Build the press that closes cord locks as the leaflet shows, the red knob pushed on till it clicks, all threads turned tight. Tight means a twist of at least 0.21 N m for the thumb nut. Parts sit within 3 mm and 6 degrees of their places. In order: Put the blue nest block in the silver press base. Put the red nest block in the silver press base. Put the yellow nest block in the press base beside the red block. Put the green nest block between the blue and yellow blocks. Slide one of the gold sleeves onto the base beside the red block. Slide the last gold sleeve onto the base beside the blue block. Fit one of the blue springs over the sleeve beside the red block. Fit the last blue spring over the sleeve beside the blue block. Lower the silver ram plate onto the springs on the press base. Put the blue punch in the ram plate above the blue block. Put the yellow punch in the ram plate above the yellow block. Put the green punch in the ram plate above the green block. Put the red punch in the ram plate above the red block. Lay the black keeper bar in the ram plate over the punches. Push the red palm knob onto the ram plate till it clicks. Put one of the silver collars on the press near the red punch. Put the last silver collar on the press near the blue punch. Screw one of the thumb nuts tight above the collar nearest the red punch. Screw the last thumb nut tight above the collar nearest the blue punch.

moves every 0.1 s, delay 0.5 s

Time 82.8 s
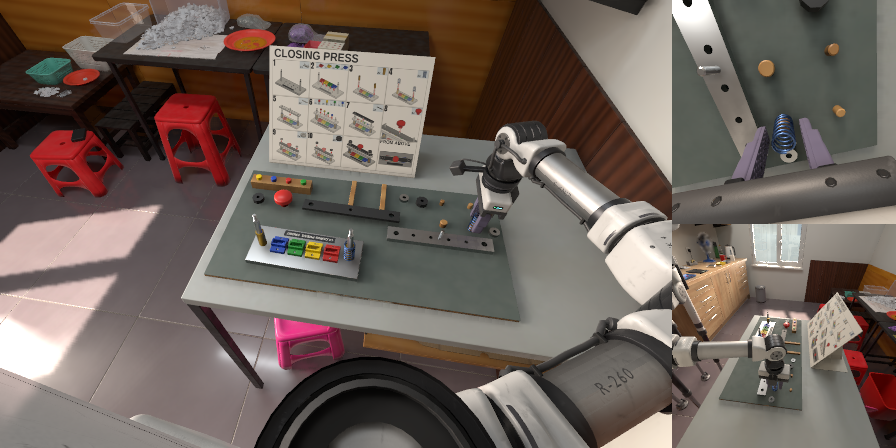C551 R581646367500600500519500598038e589576277

hold
R500500500500500500496
hold
R500500500500500500496
hold
R500500500500500500496
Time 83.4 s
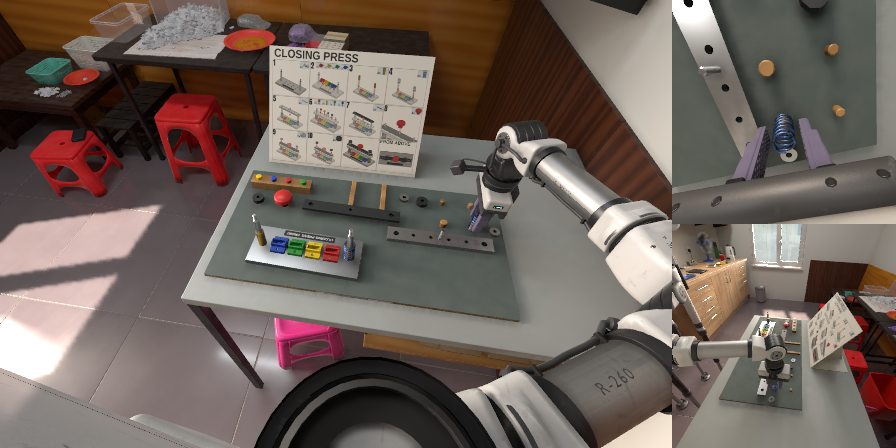C551 R581645367500600500519500598034e589576277

hold
R500500500500500500496
R500499500
R500490500
R499478499
R492468499
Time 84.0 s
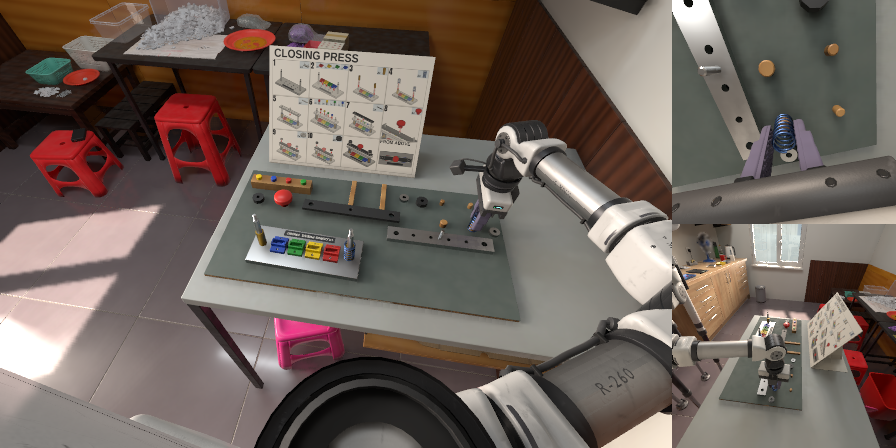C551 R581645367500600500519500598025e589576277

R483466498
R467472497
R454481496
R446486495
R445487494
R446487494
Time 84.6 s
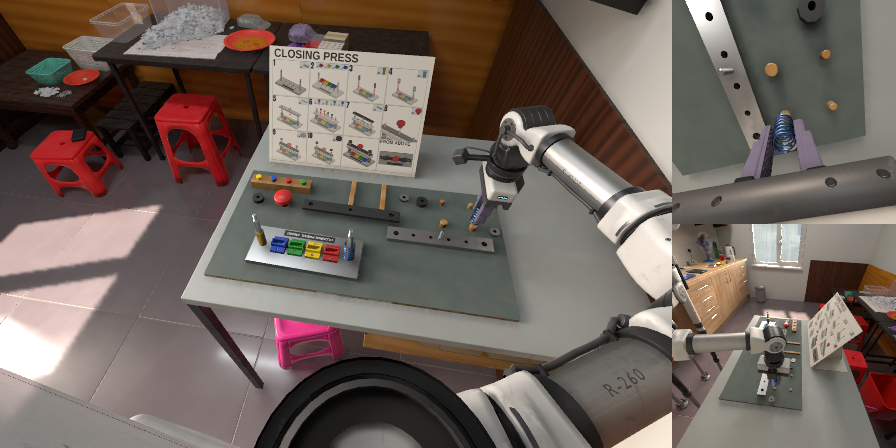C551 R579636366500600501519500598025e589572276

R446488494
R446487495
R446487495
R446487495
R446488494
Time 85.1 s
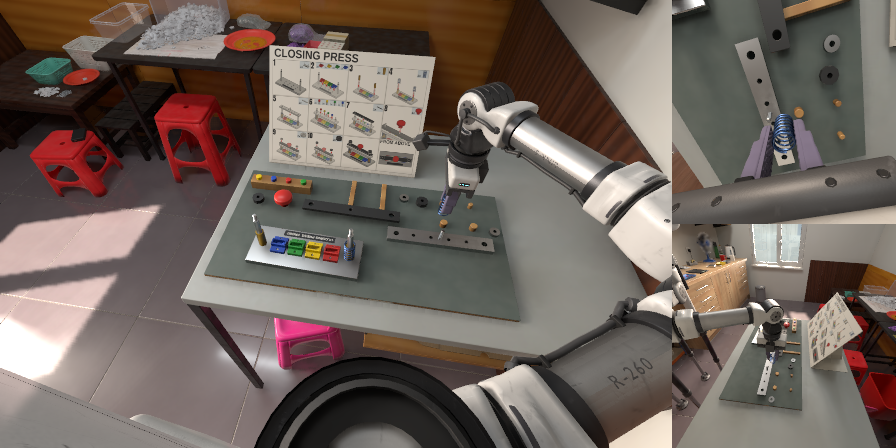C551 R555627364500600500519500598025e588565279

R446487494
R445487494
R445487495
R446488495
R446488494
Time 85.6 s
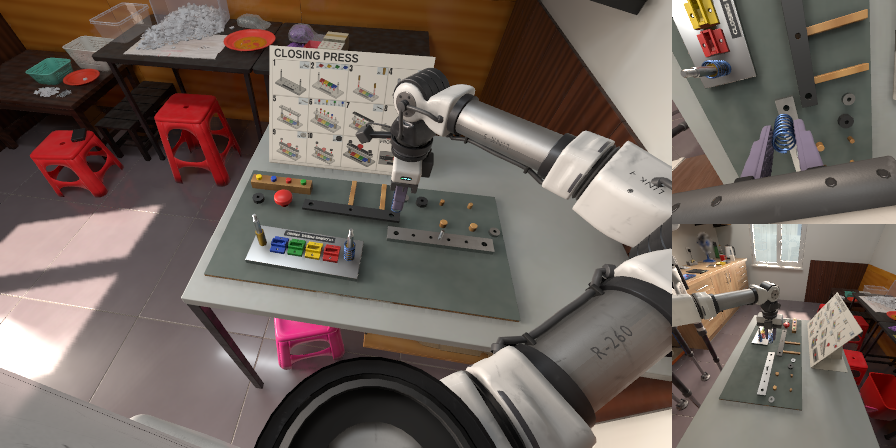C551 R528621361500600500519500598025e583560287

R446487494
R446487494
R446487494
R446487494
R446488494
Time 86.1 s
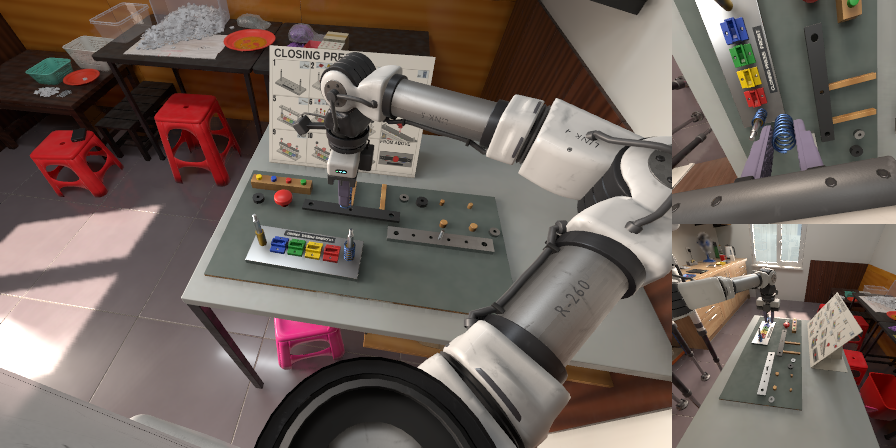C551 R501614358500600500519500598025e573554301

R448493495
R454501495
R470511497
R486517499
R497514500
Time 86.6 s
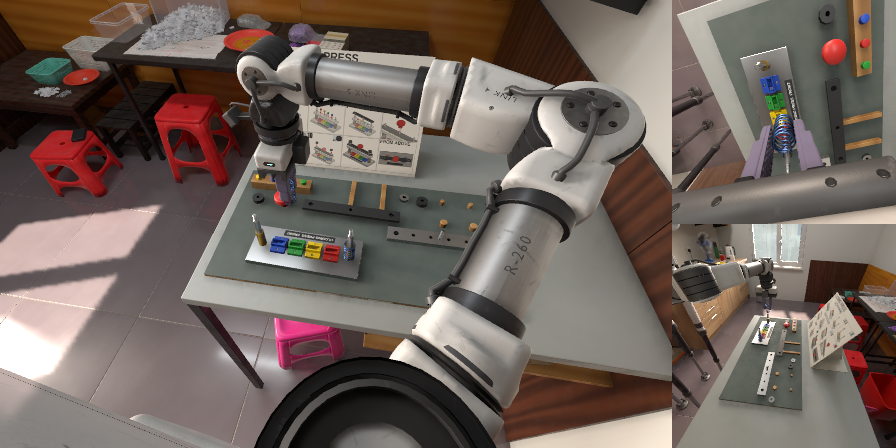C551 R474608355500600500519500598025e557549315

hold
hold
hold
hold
R500507500
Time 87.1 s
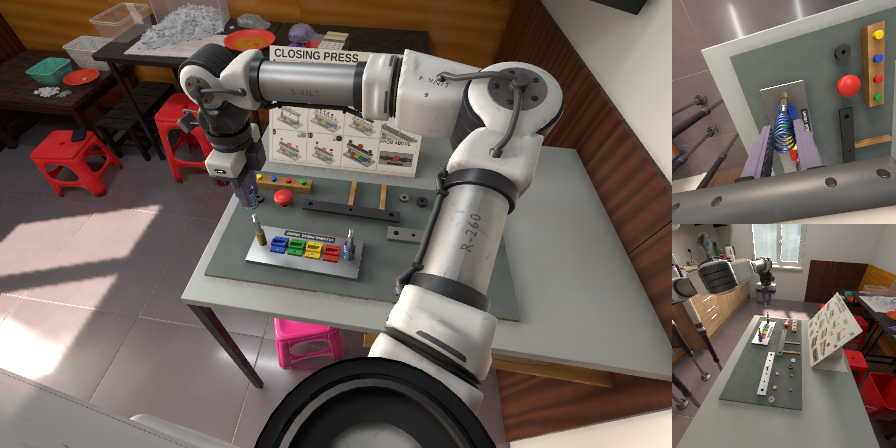C551 R457611353500600500519500598025e543549324

R499514501
R499519501
R499519501
R500524500
R500528500
R500528500
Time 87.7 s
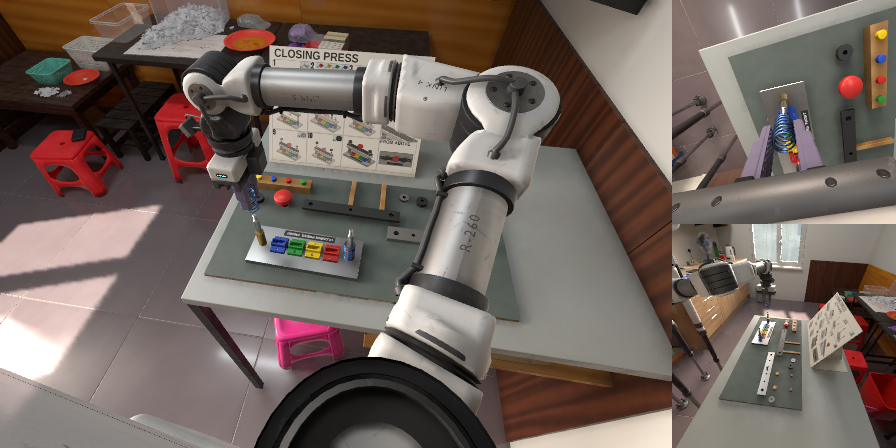C551 R458614353500600500519500598025e543550324

R500524500
R499516501
R499510501
R499504500
R499502498
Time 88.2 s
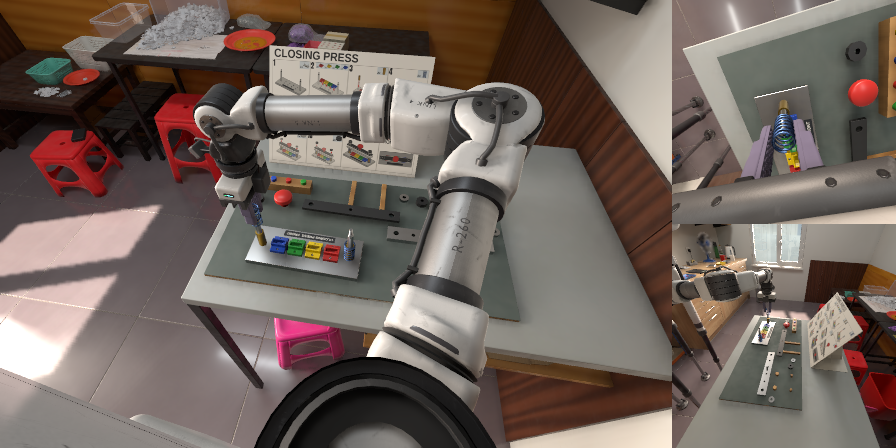C551 R457625353500600500519500598025e543555326

R500501498
R502501498
R502501500
R502501502
R501502502
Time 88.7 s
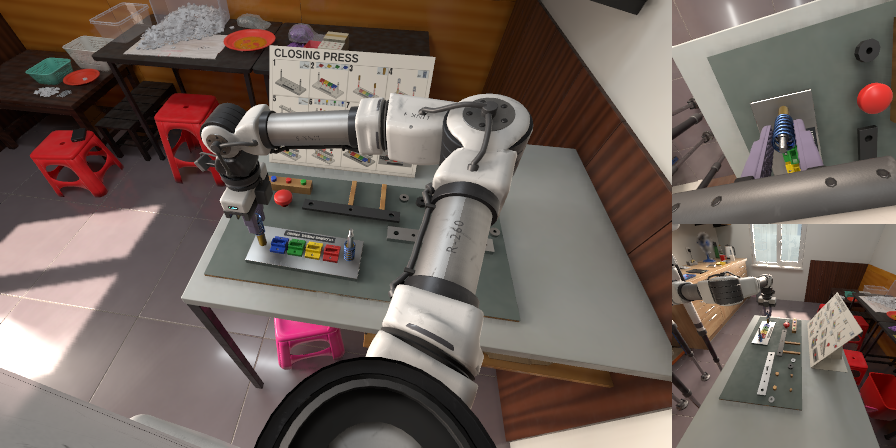C551 R457632353500600500519500598025e543559327

R499503501
R499510500
R499516500e498512503
R500519500
R500517500
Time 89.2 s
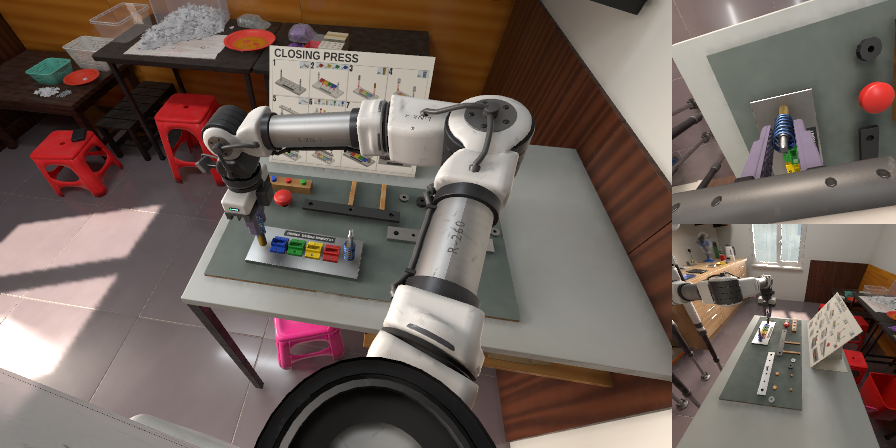C551 R457632353500600500519500598025e543559327

R500513500
R500510500
hold
hold
R500500500
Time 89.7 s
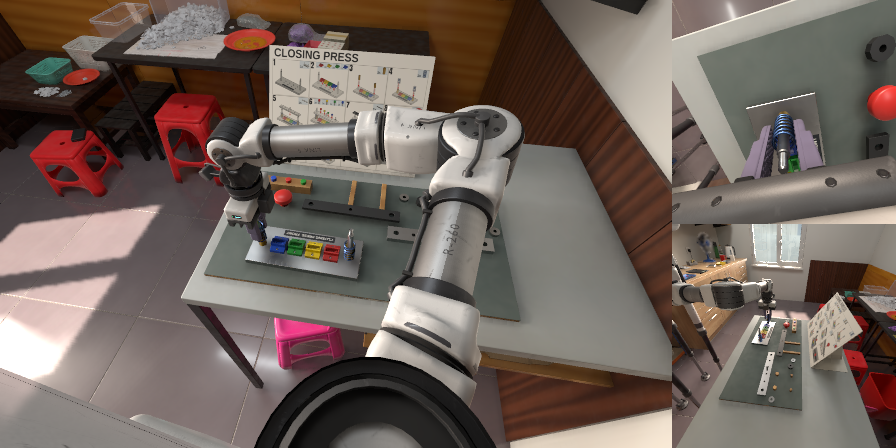C551 R457638353500600500519500598025e543563328

hold
hold
R500500500500500500510
hold
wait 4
R500494500
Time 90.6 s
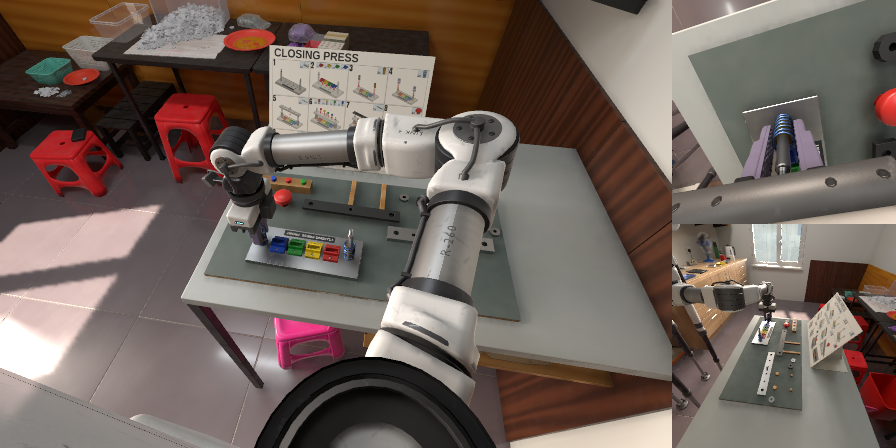C551 R457642353500600500519500598025e542565328

R500484500
R500473500
R500468500
R500465500500500500511
R499465500
R506467500
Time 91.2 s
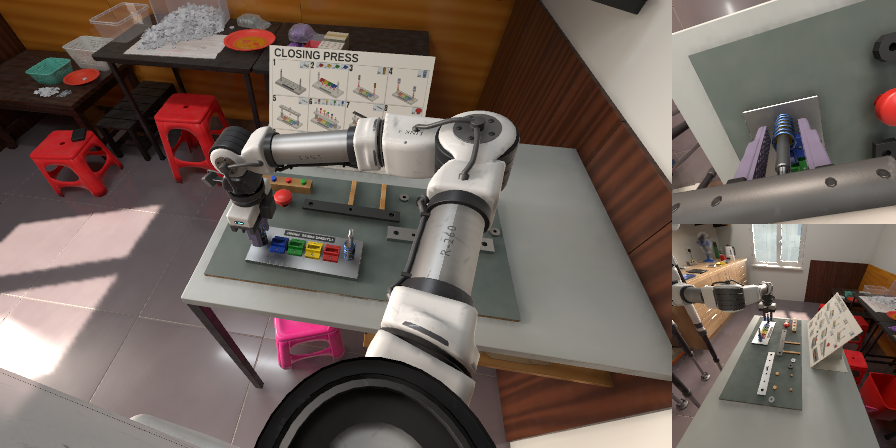C551 R457641353500600500519500598035e542564328

R518471500
R533479501
R546491502500499500500
R554501502
R557505502
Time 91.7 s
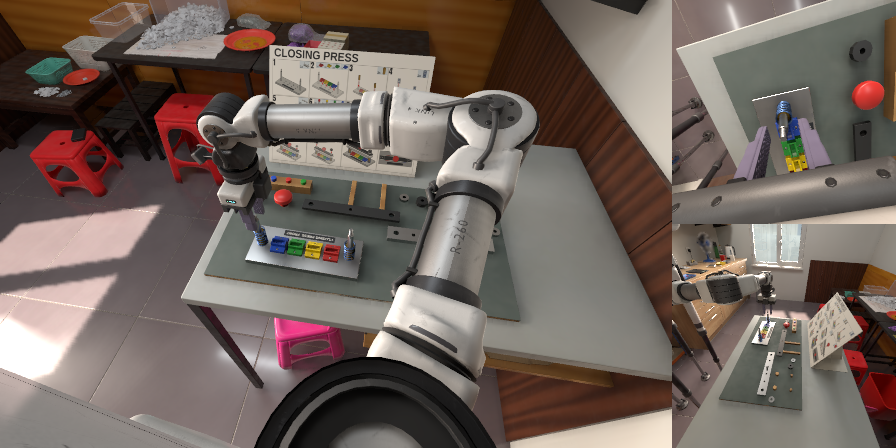C551 R457625353500600500519500598035e543556326

R556505502
R556505502
R556505502
R557505502500499500500
R556504501
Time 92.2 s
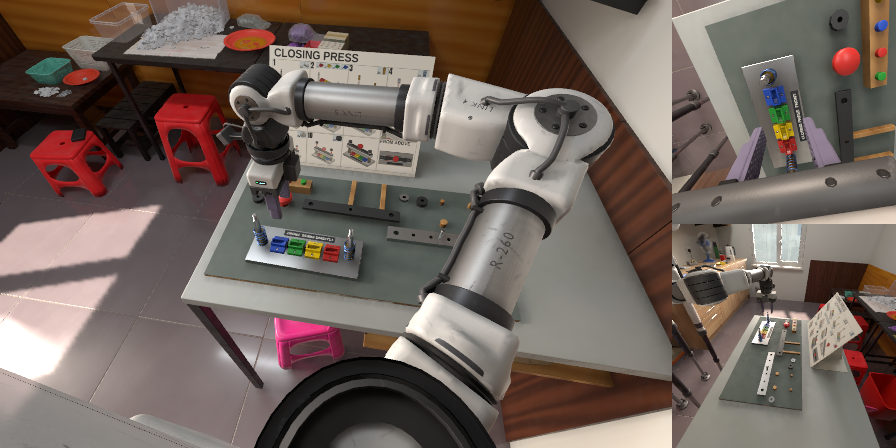C551 R474617354500600500518500598046e557553317

R556504501
R556504502
R557505503
R556505502499499499500
R556504501
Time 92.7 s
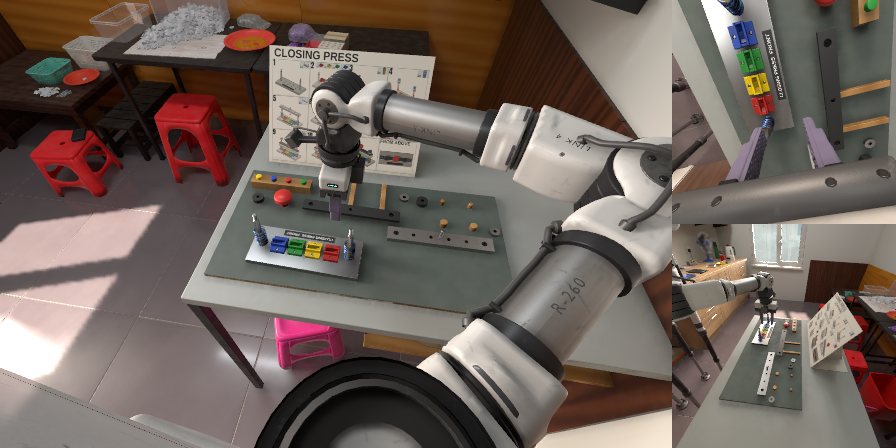C551 R503620355499600500517500598046e575555300

R555506501
R554511502
R547520502
R536530501
R523535501
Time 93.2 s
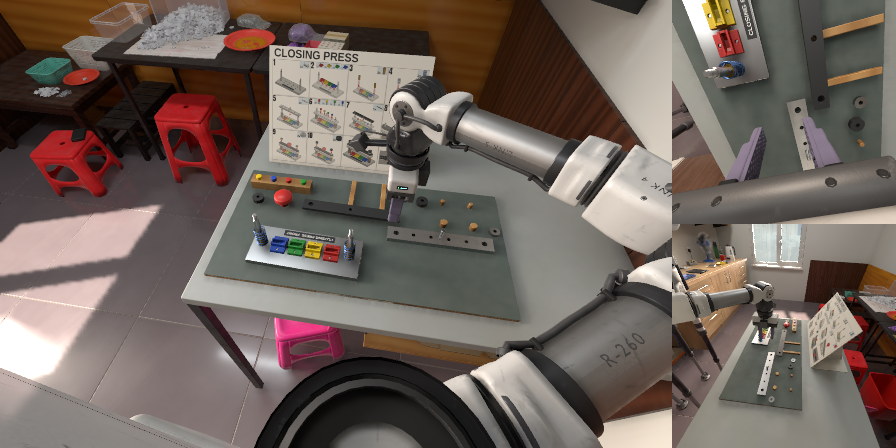C551 R531622356499600500516500599046e585558283

R511532501e503520498
R504521500
R501510500
R500502500
hold
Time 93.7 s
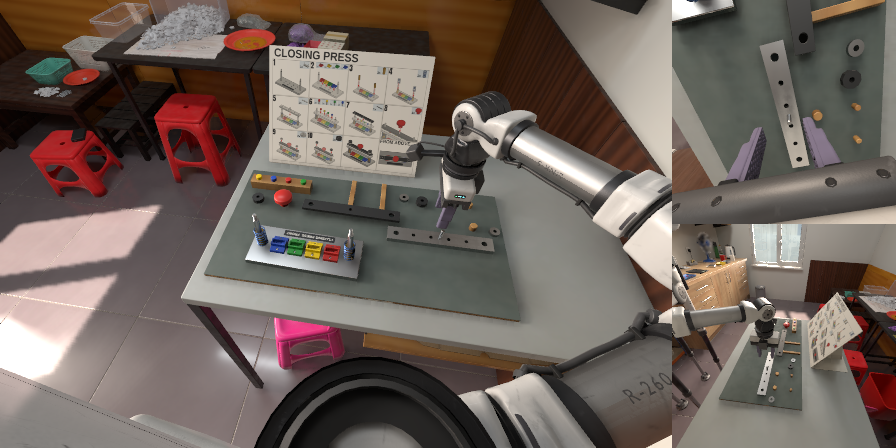C551 R555630357500600500516501599046e590564273

hold
R500507500
R500515500500499500500
R500522500
R500523500
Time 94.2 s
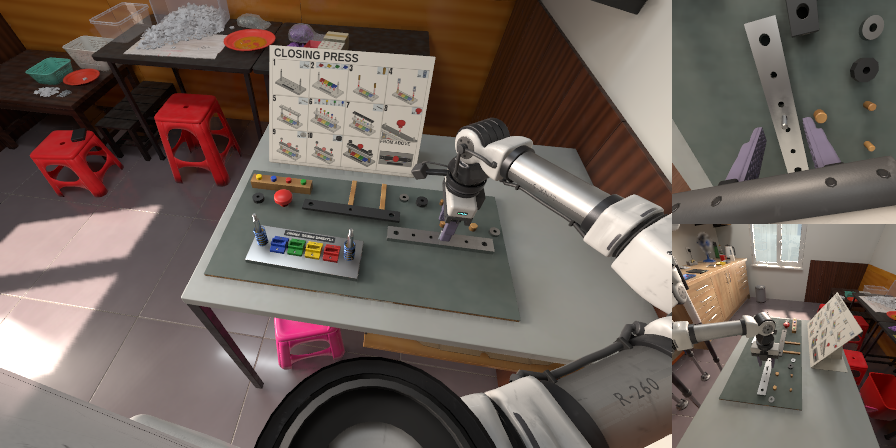C551 R558639357500600500516500599046e590569273

R500520500
R500515500
R500509500
hold
hold
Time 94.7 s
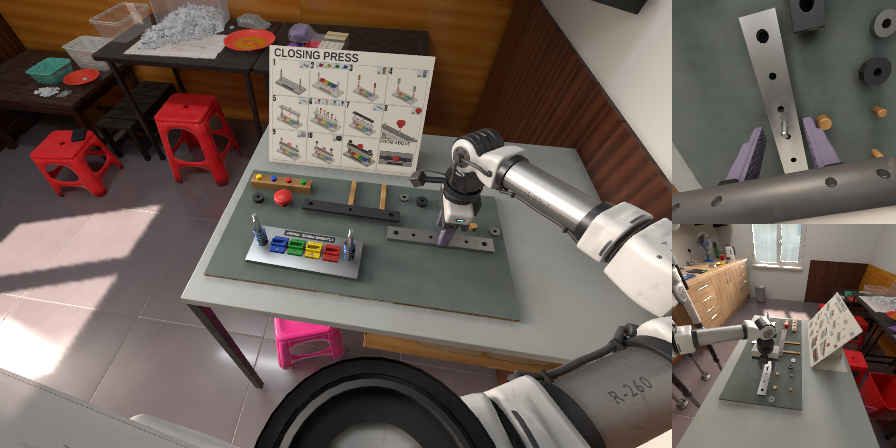C551 R558645357500600500515500599046e590572273

R500500500500500500478
hold
hold
hold
hold
hold
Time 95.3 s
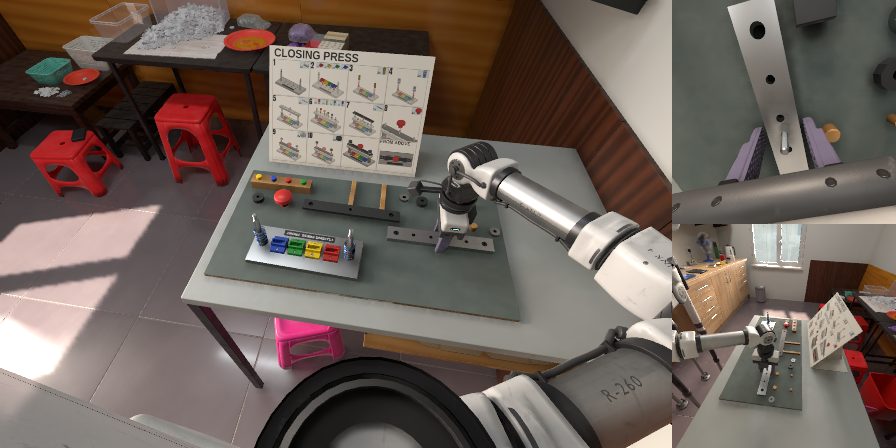C551 R558651357500600500515500599046e590575274

R500498500
R500488500
R499476500
R494463500
R486456499
R471459498
R458468496500501500500
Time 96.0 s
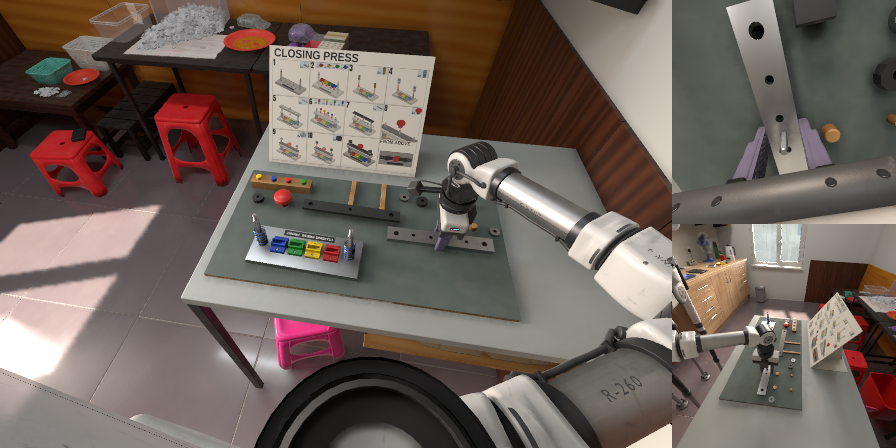C551 R558651357500600500515500599035e590575274

R450477496
R448482495
R447483495
R447484495500501501500
R447483496
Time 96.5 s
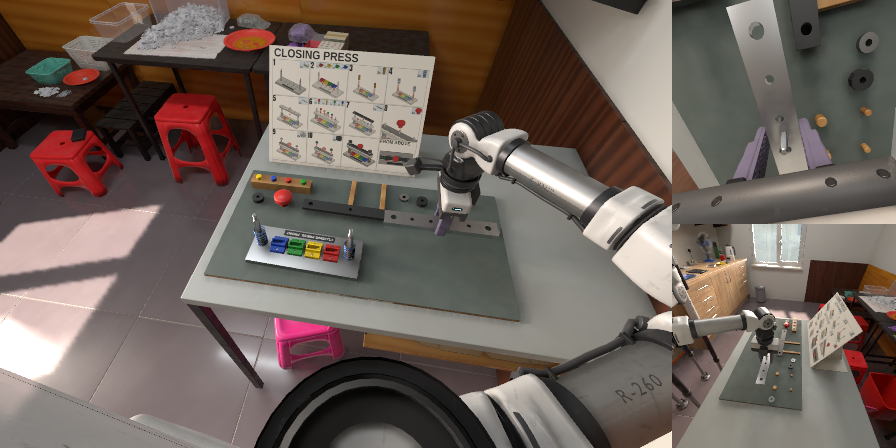C551 R553634357500600500515500599035e590566274

R447484495
R447483495
R447483495500501500500
R447484496
R447485496
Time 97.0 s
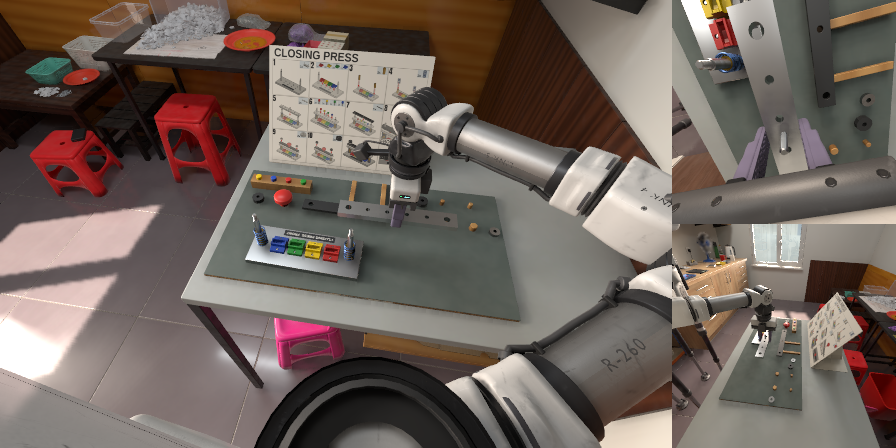C551 R527624354500600500517500599035e585559284

R449490495
R455496495
R471508497
R487516499500501501500
R497514500
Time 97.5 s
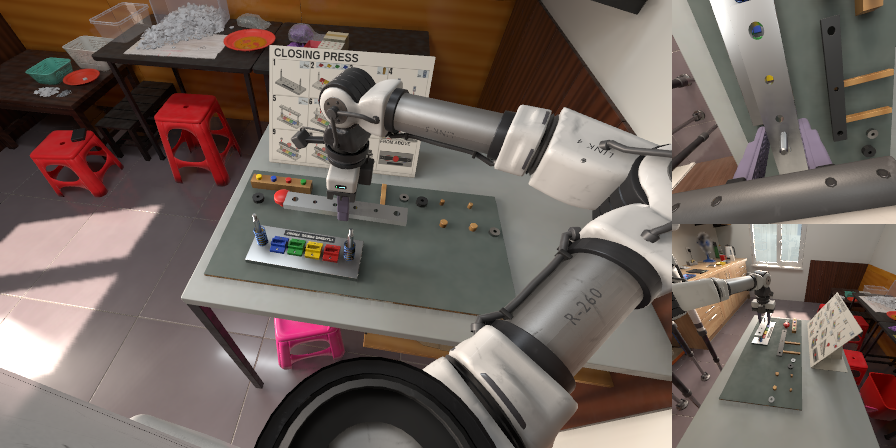C551 R500617352500600500518500598035e574553299

hold
hold
hold
R500505497e501506501
R499511495500499500500
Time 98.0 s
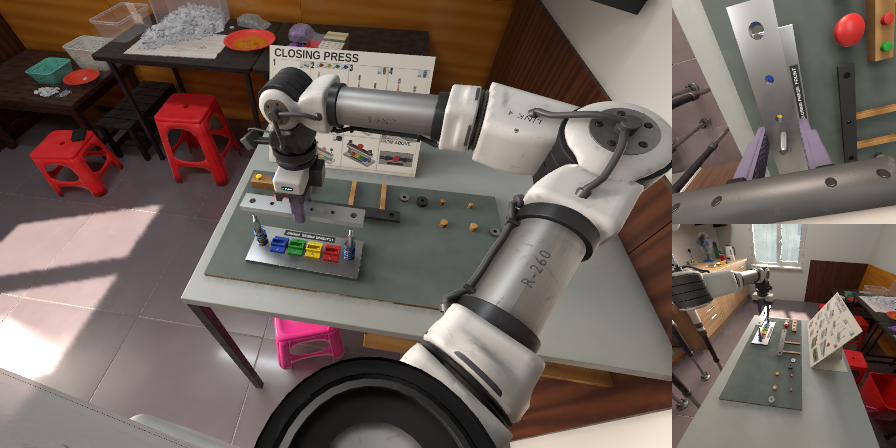C551 R482618350500600500519500598035e564552311

R499515496
R499514498
R500513500
R500511500
R500506500
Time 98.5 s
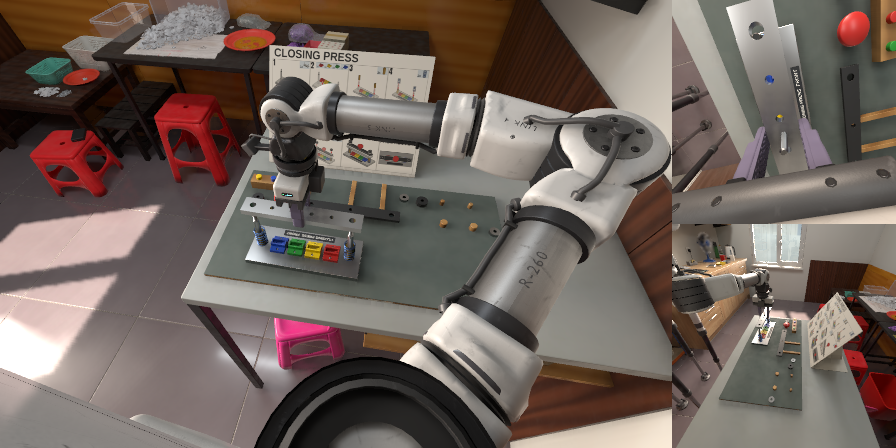C551 R482620349499600500519500598035e564554311

hold
hold
hold
R500509500
R500517500
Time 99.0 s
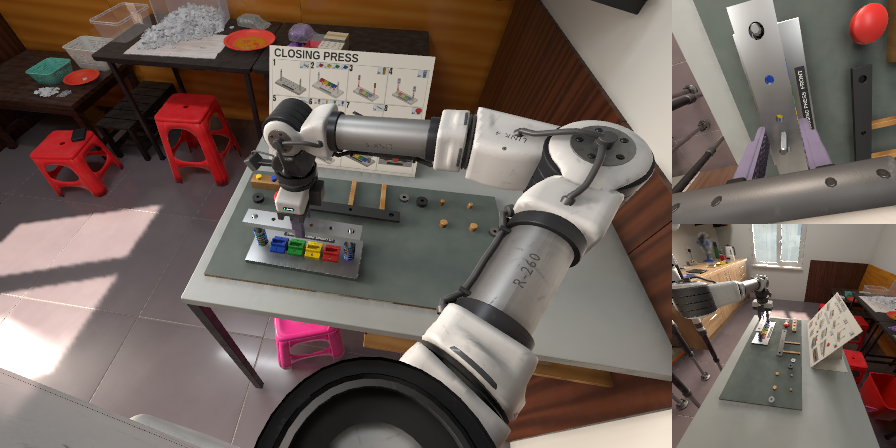C551 R482627348499600500518501598035e564558312

R500519500
R500513500
R500507500
hold
hold
hold
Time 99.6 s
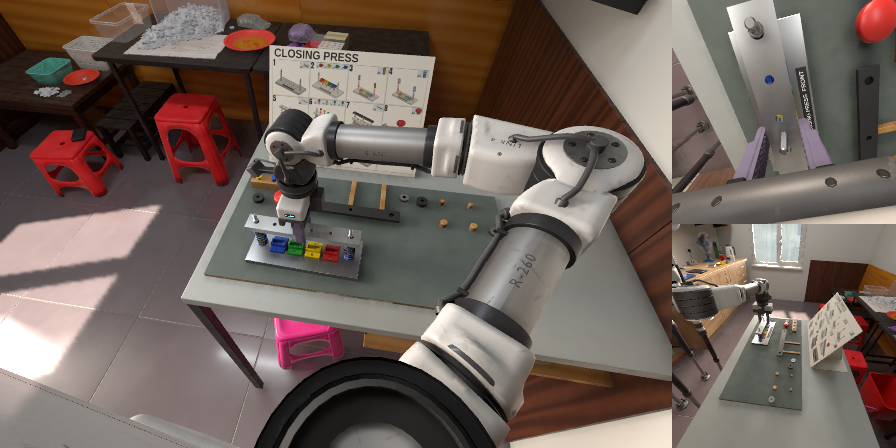C551 R482632348499600500518500598035e564559312

R500500500501500500510
hold
R500500500500500500500
hold
hold
hold
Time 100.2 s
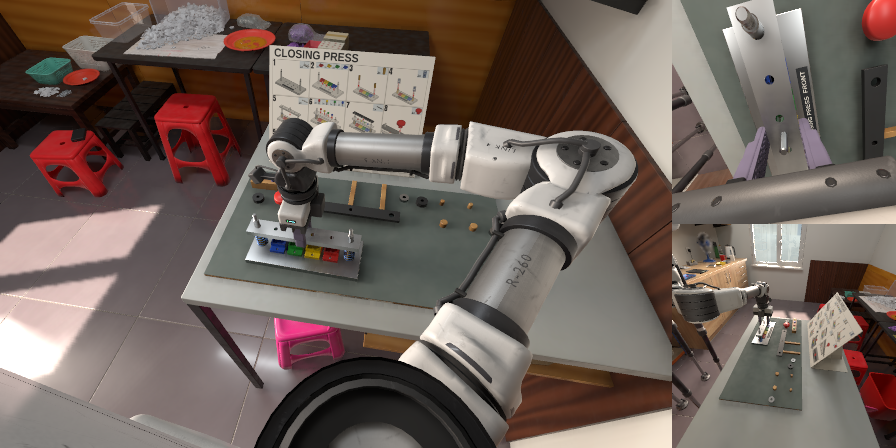C551 R482635349499600500518500598035e564561313

R500494499
R500484500
R500473500
R500467500
R498467505
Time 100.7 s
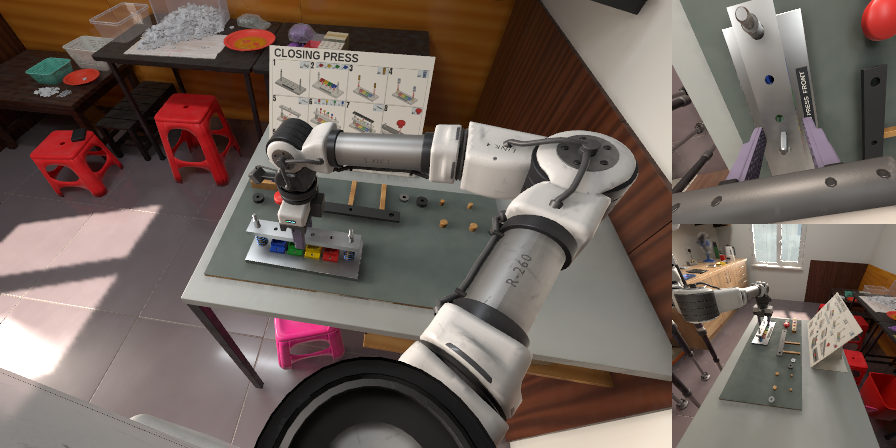C551 R482635349500600500518500598045e564561313

R494470514
R488481526
R483497538
R480509547500500500482
R478513550
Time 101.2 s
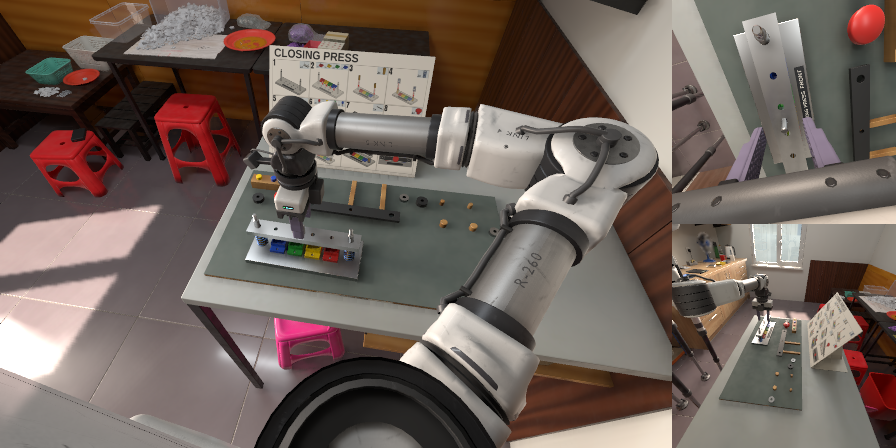C551 R482624348500600500518500598045e564557312

R478513550
R478513550
R478514551
R478514551
R479515549
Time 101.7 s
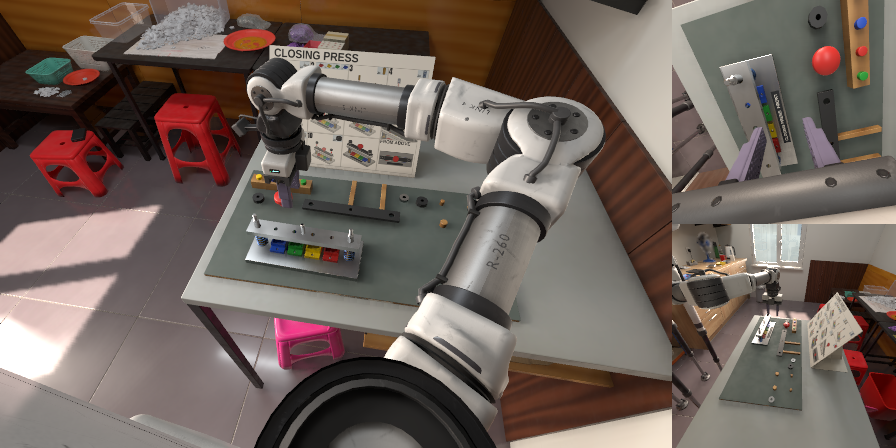C551 R474620365500600499518501598045e555555319

R480517546
R485520536501500499500
R491522522
R497519509
R499511503
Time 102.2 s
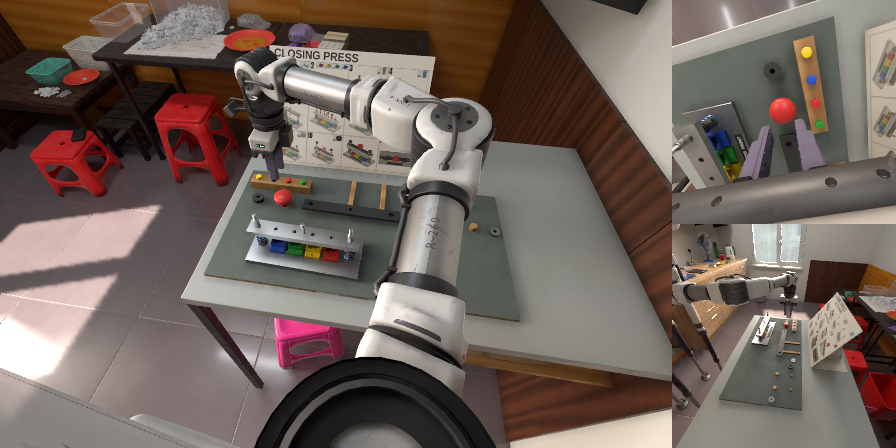C551 R463626390499600499518501598027e535562331

R500503501
hold
hold
hold
R500510499
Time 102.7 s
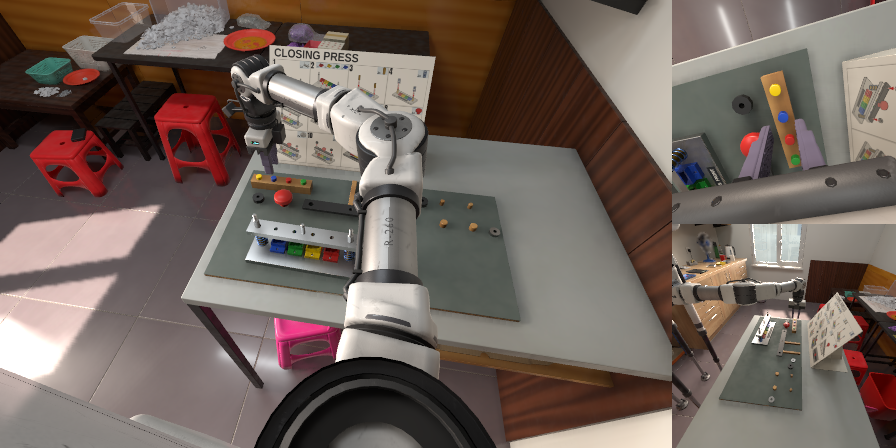C551 R458635403500600499518500598027e518569336

R500520498
R500525498
R500521499
R500513499
R500505500
hold
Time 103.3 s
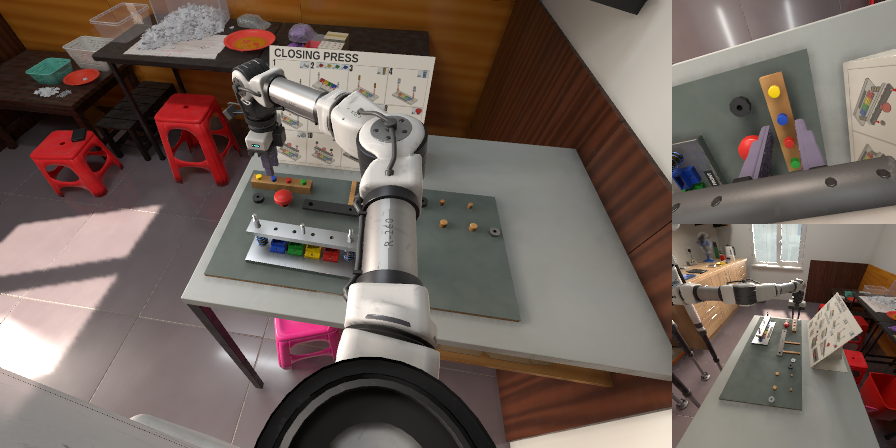C551 R458638403500600500518500598027e519570336

R500500500500500500494
hold
hold
hold
hold
R500500500500500500494
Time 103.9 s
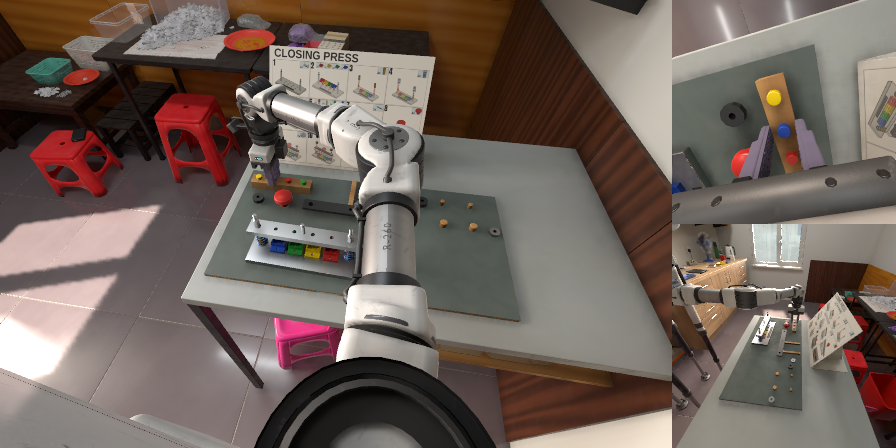C551 R458645402500600500518500598027e519574336

hold
R500500500500500500495
hold
R500500500500500500495
hold
hold
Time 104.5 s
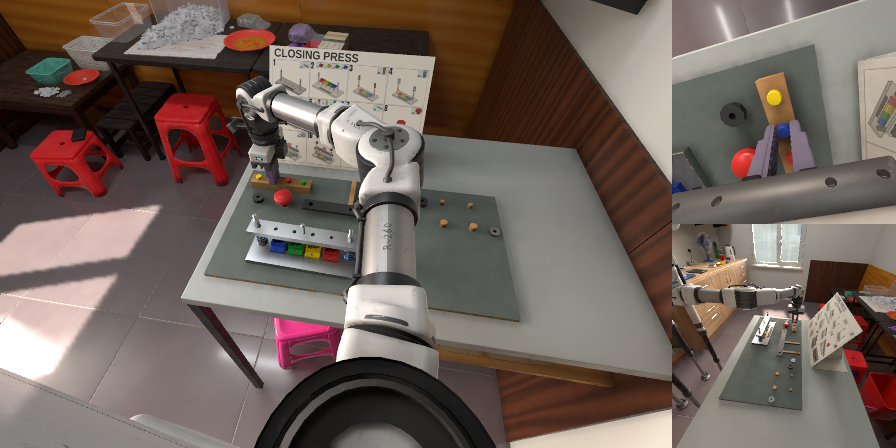C551 R458645402500600500518500598015e519574336

R500499500
R500490500
R500480499
R500469495
R502465488
R505469474
R508477461
R509482453
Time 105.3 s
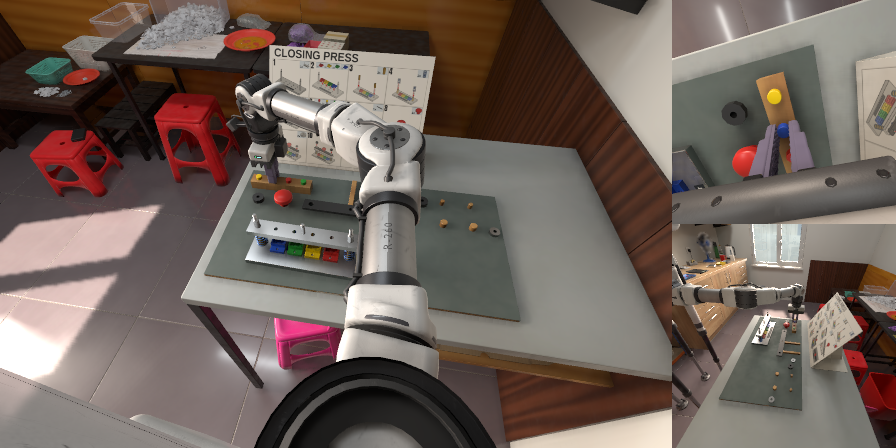C551 R458642402500600500518500598013e519574336

R509483451
R508483450
R509484450
R509484450499501501500
R509485451
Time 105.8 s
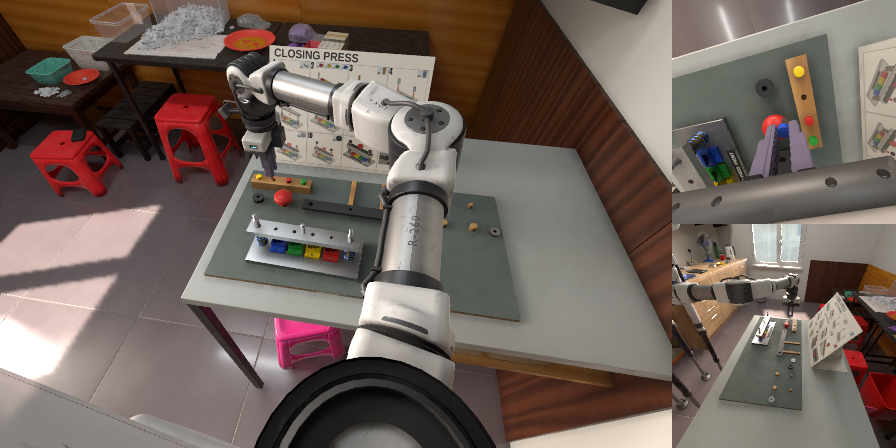C551 R460628391500600501518499598013e528565334

R508490453
R507498458
R505509472
R502516488
R500513497
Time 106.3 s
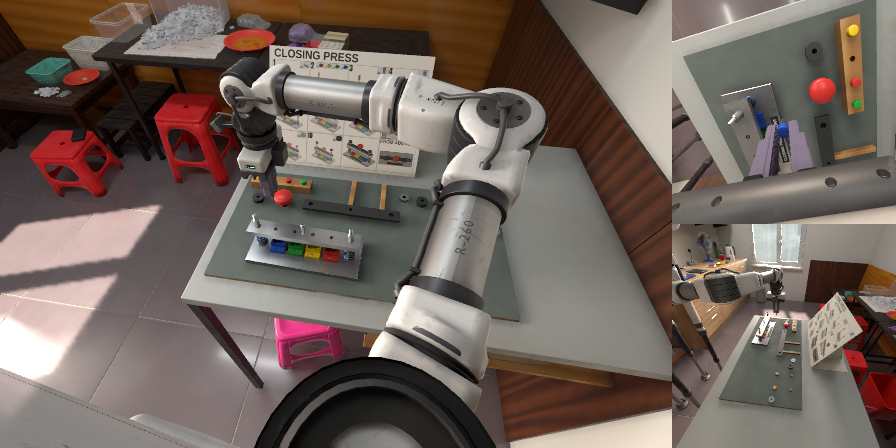C551 R465620366500600501519499598013e544556326

R499506500
hold
hold
R501505500
R501510500
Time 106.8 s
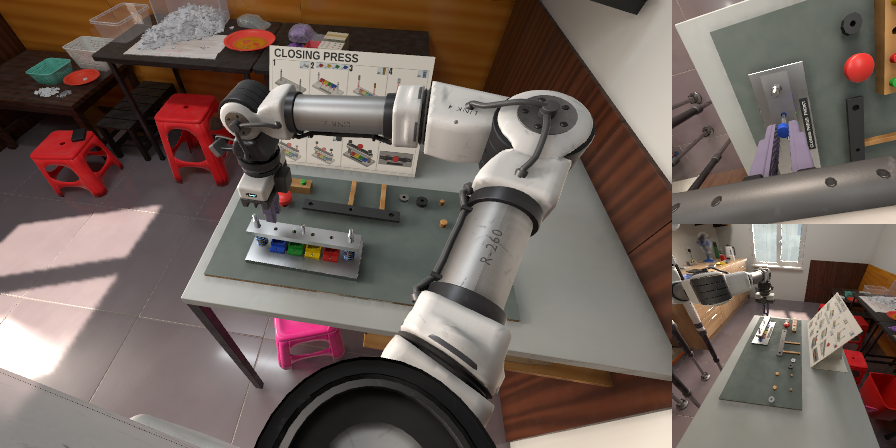C551 R467622351500600500519500598013e552554320

R501512500
R500510500
R499511500
R499513500
R500513500
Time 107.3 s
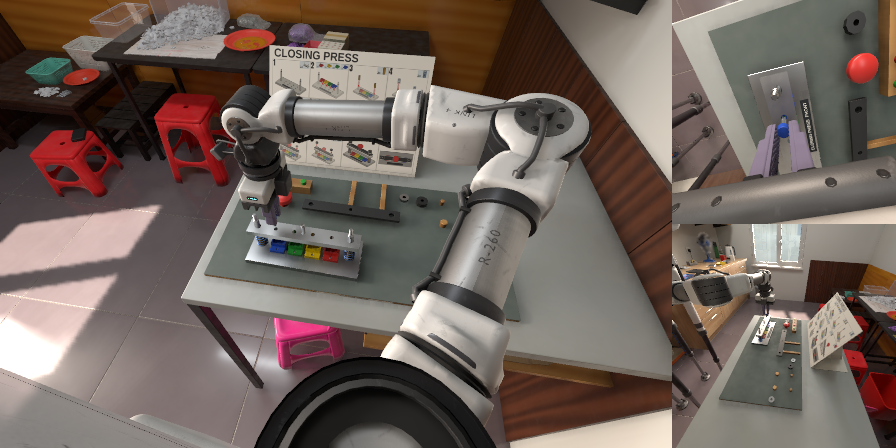C551 R467624351500600500519500598013e552555321

R500510500
R500505500
hold
hold
R500501500500500500511
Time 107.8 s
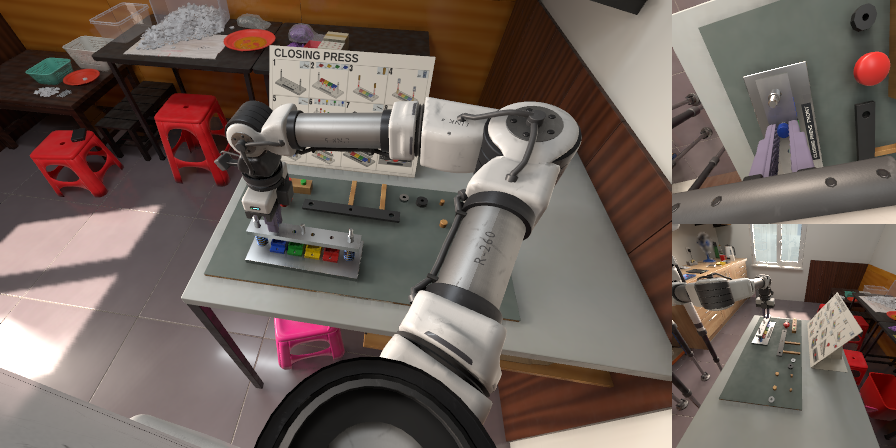C551 R467630351500600500519500598013e552558321

hold
hold
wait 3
R500499500500500500503
R500491500
R500480502
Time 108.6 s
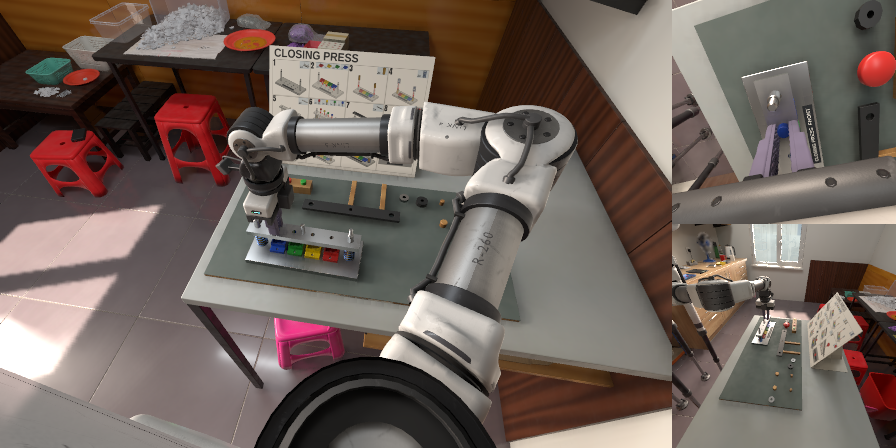C551 R467632351499600500519500598017e552559322

R497472510
R493472520
R487484534
R484498543
R482508547
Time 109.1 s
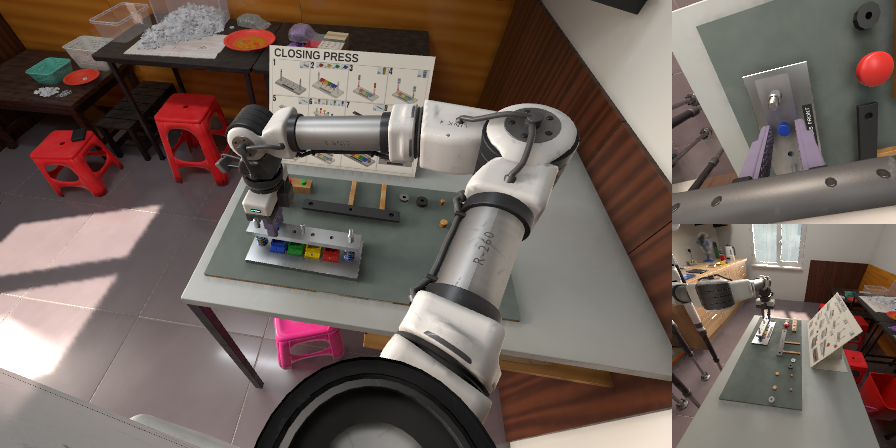C551 R467630351500600500519500598027e552558322

R482510548
R482510549
R483510549
R483510549
R483511548
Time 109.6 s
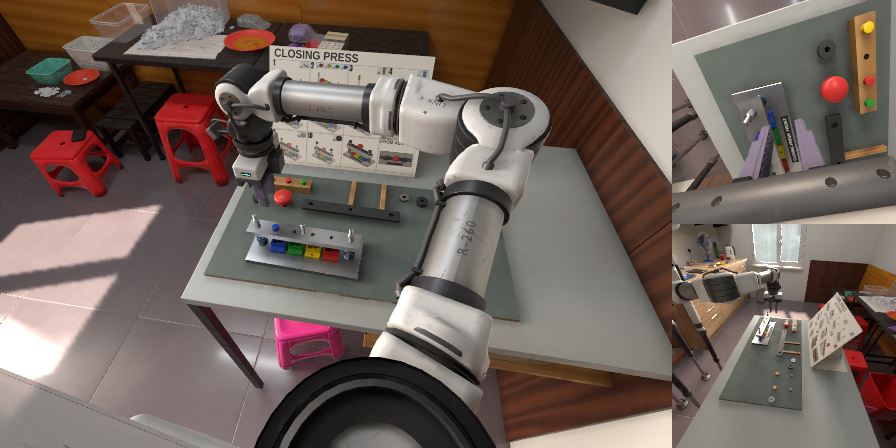C551 R462622366499600500519500598027e545556325

R483514545
R485517539
R490520526
R496520514501499499500
R499514505
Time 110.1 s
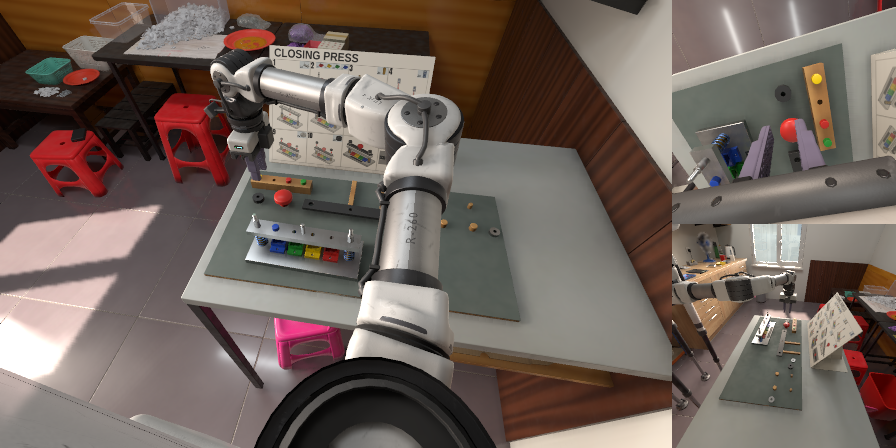C551 R453626390499600499519501598027e527562334

hold
hold
hold
hold
R501510500
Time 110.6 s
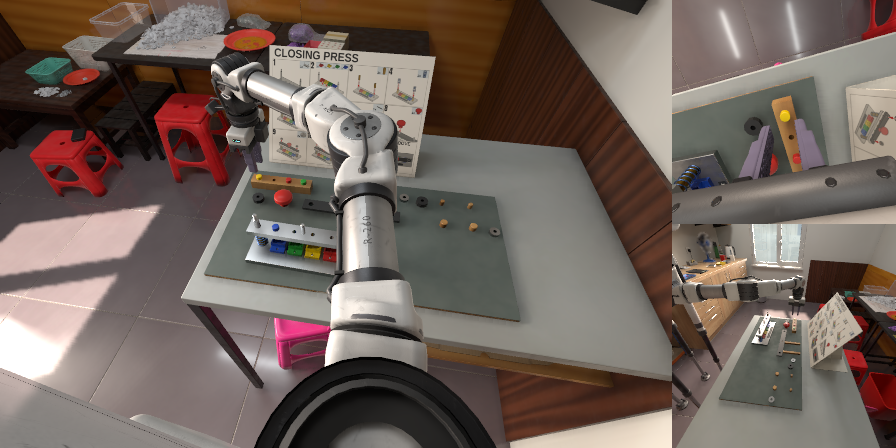C551 R448635404500600499518501598027e509570337

R501520500
R501525500
R500521500
R499512500
hold
hold
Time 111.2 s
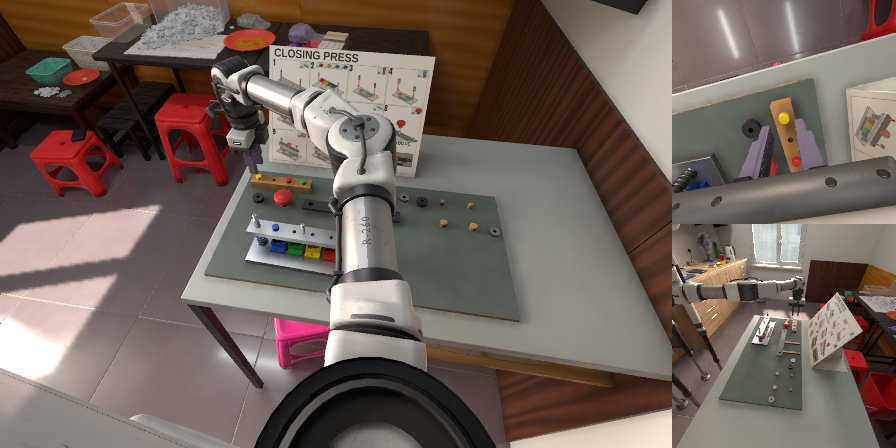C551 R448636404500600500518500598027e509571337

R500500500500500500494
hold
hold
R500500500500500500494
hold
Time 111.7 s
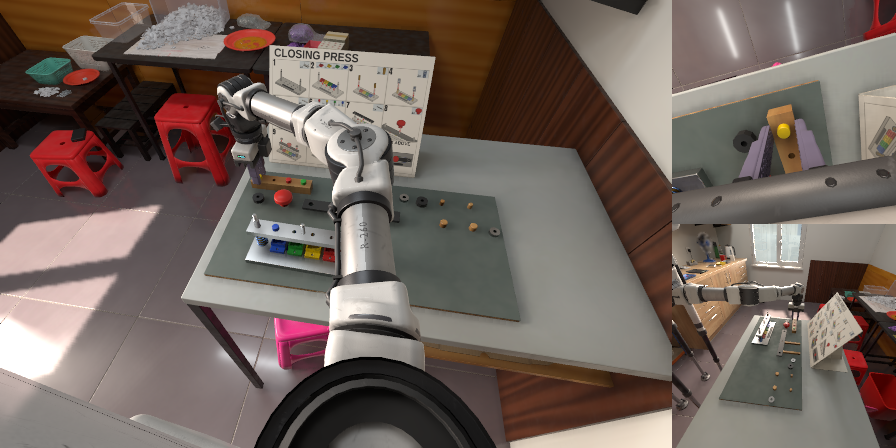C551 R448645404500600500518500598027e508575337

R500500500500500500495
hold
hold
R500498500500500500495
R500489500
